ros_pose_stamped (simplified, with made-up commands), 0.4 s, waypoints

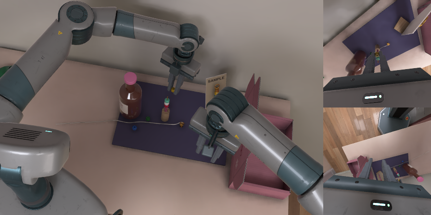R 417 -236 416, 0 0 -100, 0 100 0, 36. L 663 6 188, -14 0 -99, 0 -100 0, 16. Base. Camera -25 -303 1411, 43 22 -88, 55 -83 7
right_pose: {position: {x: 0.4171, y: -0.2365, z: 0.4159}, orientation: {x: 0.000, y: -1.000, z: 0.001, w: 0.002}}
right_gripper: {position: 0.0358}
left_pose: {position: {x: 0.6631, y: 0.0057, z: 0.1883}, orientation: {x: 0.998, y: -0.001, z: -0.070, w: 0.001}}
left_gripper: {position: 0.0160}
base: {forward: 0.0000, left: 0.0000, turn_left: 0.000}

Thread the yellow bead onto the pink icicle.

right_pose: {position: {x: 0.4173, y: -0.2360, z: 0.4162}, orientation: {x: -0.001, y: -1.000, z: 0.001, w: 0.001}}
left_pose: {position: {x: 0.6356, y: 0.0069, z: 0.2125}, orientation: {x: 0.998, y: 0.003, z: -0.067, w: 0.001}}
left_gripper: {position: 0.0139}
base: {forward: -0.0001, left: 0.0002, turn_left: 0.000}
